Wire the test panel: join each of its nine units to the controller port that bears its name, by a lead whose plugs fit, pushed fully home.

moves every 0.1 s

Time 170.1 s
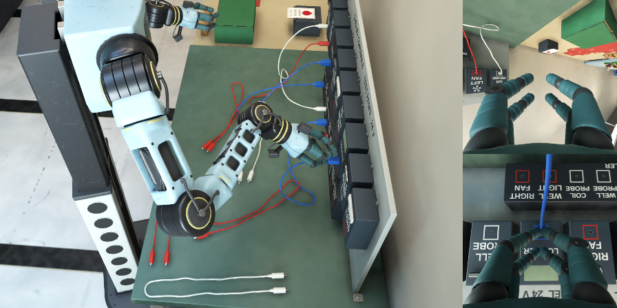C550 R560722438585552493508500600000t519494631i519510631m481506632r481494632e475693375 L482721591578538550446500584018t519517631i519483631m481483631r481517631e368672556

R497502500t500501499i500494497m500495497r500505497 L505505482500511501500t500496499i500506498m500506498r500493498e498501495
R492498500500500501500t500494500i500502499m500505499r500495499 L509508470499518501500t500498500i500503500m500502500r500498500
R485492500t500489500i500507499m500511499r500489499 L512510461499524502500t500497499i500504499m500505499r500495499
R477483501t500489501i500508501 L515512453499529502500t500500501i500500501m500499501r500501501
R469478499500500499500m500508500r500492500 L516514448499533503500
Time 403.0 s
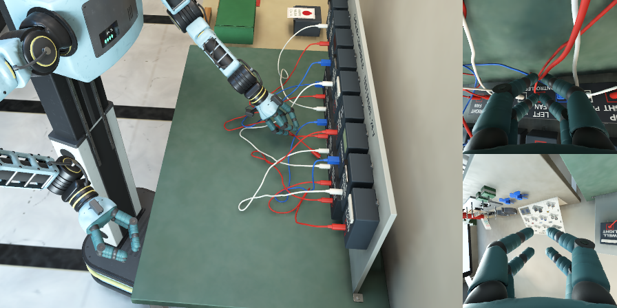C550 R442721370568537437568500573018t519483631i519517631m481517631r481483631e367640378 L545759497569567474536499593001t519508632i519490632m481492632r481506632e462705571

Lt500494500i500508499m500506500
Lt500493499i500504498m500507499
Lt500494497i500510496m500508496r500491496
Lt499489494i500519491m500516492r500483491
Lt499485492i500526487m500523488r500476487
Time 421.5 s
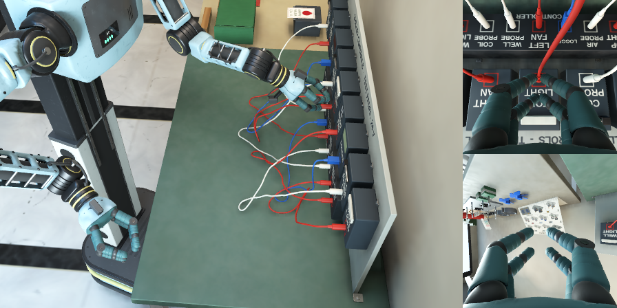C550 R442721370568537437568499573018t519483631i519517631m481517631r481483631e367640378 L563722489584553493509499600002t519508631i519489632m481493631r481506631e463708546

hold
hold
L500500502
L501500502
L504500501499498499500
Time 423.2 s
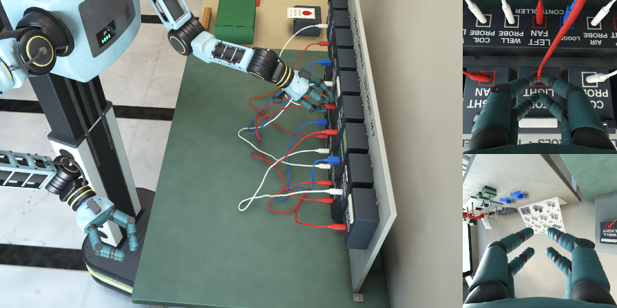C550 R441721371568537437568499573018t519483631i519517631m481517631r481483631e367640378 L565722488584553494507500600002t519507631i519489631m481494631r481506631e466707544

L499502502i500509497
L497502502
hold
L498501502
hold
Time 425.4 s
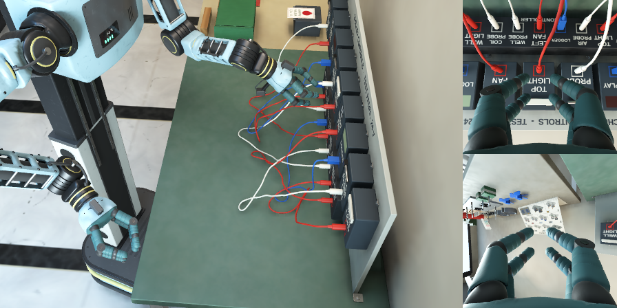C550 R442721370568537437568500573018t519483631i519517631m481517631r481483631e367640378 L551714490584553493508500600029t518523631i519477631m481477631r481523631e459709548

L437483506
L436488506
L442493506500500500500
L450495505
L462496504
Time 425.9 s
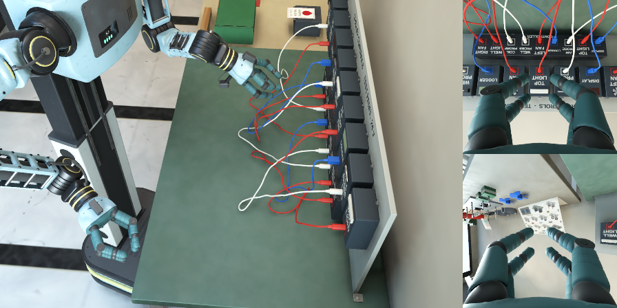C550 R442721370568537437568499573018t519483631i519517631m481517631r481483631e367640378 L526710492584553493509500600029t518523631i519477631m481477631r481523631e442712554

L471498503
L483499503
hold
hold
hold
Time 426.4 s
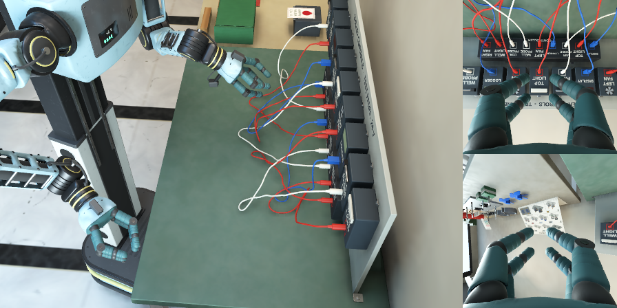C550 R442721370568537437568499573018t519483631i519517631m481517631r481483631e367640378 L520709492584553493508500600029t518523631i519477631m481477631r481523631e438711556

hold
hold
hold
hold
hold
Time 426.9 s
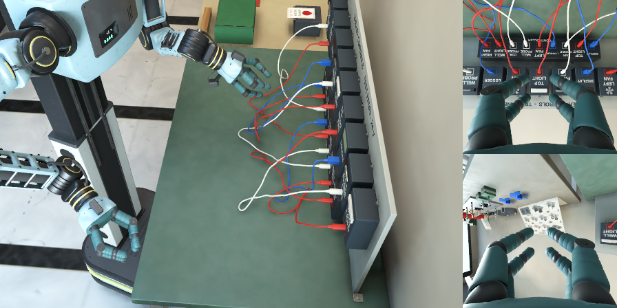C550 R442721370568537437568499573018t519483631i519517631m481517631r481483631e367640378 L520709492584553493508500600029t518523631i519477631m481477631r481523631e438711556

done
